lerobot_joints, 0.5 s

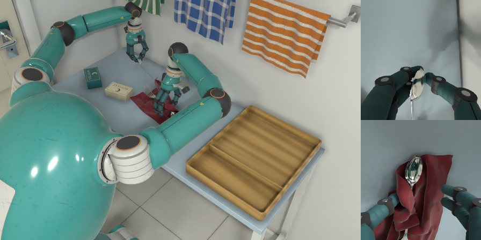R joints 118 36 -73 80 -75 97 70, 490 9 28, -28 2 -96, -96 -1 28, 65, tips 0 -42 146, 12 40 147, -12 40 147. L joints 107 66 -62 68 -92 96 12, 640 319 47, 0 -1 -100, 97 -25 0, 0, tips 0 14 145, 12 -4 146, -12 0 145. Torso joints 308. Base. Camera -294 -730 966, 56 47 -68, 65 -76 1
{"right_j1.pos": 117.6, "right_j2.pos": 36.0, "right_j3.pos": -72.5, "right_j4.pos": 79.5, "right_j5.pos": -75.4, "right_j6.pos": 96.5, "right_j7.pos": 69.9, "right_grip.pos": 52, "right_thumb_x.pos": 0.0, "right_thumb_y.pos": -41.9, "right_thumb_z.pos": 145.5, "right_index_x.pos": 11.5, "right_index_y.pos": 40.3, "right_index_z.pos": 146.9, "right_middle_x.pos": -11.5, "right_middle_y.pos": 40.4, "right_middle_z.pos": 147.1, "left_j1.pos": 106.9, "left_j2.pos": 65.9, "left_j3.pos": -61.6, "left_j4.pos": 68.0, "left_j5.pos": -91.9, "left_j6.pos": 95.9, "left_j7.pos": 12.3, "left_grip.pos": 0, "left_thumb_x.pos": 0.0, "left_thumb_y.pos": 13.5, "left_thumb_z.pos": 145.1, "left_index_x.pos": 11.5, "left_index_y.pos": -4.2, "left_index_z.pos": 146.4, "left_middle_x.pos": -11.5, "left_middle_y.pos": 0.1, "left_middle_z.pos": 144.9, "t1.pos": 307.7, "forward.pos": 0.0, "left.pos": 0.0, "turn_left.pos": 0.0}

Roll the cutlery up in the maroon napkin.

{"right_j1.pos": 119.2, "right_j2.pos": 36.7, "right_j3.pos": -72.7, "right_j4.pos": 81.7, "right_j5.pos": -75.4, "right_j6.pos": 97.7, "right_j7.pos": 73.3, "right_grip.pos": 57, "right_thumb_x.pos": 0.0, "right_thumb_y.pos": -48.8, "right_thumb_z.pos": 146.7, "right_index_x.pos": 11.5, "right_index_y.pos": 40.6, "right_index_z.pos": 146.9, "right_middle_x.pos": -11.5, "right_middle_y.pos": 40.8, "right_middle_z.pos": 147.1, "left_j1.pos": 107.0, "left_j2.pos": 66.0, "left_j3.pos": -61.5, "left_j4.pos": 68.0, "left_j5.pos": -91.9, "left_j6.pos": 95.9, "left_j7.pos": 12.3, "left_grip.pos": 0, "left_thumb_x.pos": 0.0, "left_thumb_y.pos": -2.2, "left_thumb_z.pos": 137.5, "left_index_x.pos": 11.5, "left_index_y.pos": 6.9, "left_index_z.pos": 141.4, "left_middle_x.pos": -11.5, "left_middle_y.pos": 10.7, "left_middle_z.pos": 139.3, "t1.pos": 307.5, "forward.pos": 0.2, "left.pos": 0.0, "turn_left.pos": 0.0}
